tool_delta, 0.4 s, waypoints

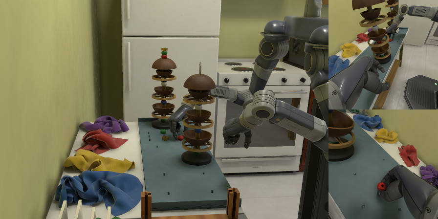R 81 574 1525, 9 98 -15, -88 0 -47, 13, tips 15 28 125, 15 67 126, 6 43 74, -10 41 66, -22 39 60. L 270 461 1166, 26 91 33, 79 0 -62, 19, tips 15 -23 125, 16 -71 125, 6 -43 74, -10 -40 66, -22 -39 60. Base. Camera 601, 0 28 96, 100 -1 0

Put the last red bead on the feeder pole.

R500500500500500499487t501513496i502489497m500500498r500500497l501501498 L500500500499500500499t500500500i500500500m500500500r500499499l500500500 B500500500
